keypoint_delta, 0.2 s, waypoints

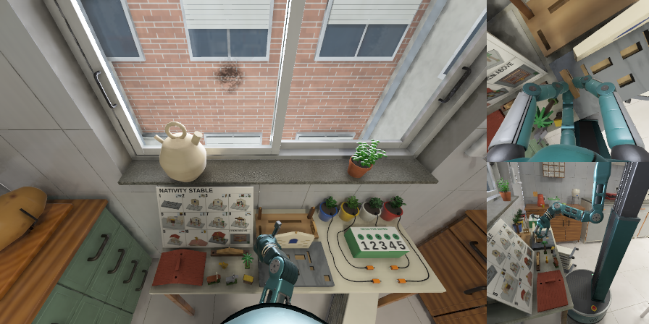R 96 779 308, 8 93 35, 52 26 -81, 3, tips 0 -7 148, 14 8 153, -6 3 148. Base. Head 25 43. Camera 884, 0 68 73, 100 0 0

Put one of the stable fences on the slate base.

R519515496497499506512505480t500516490i466481473m523487481
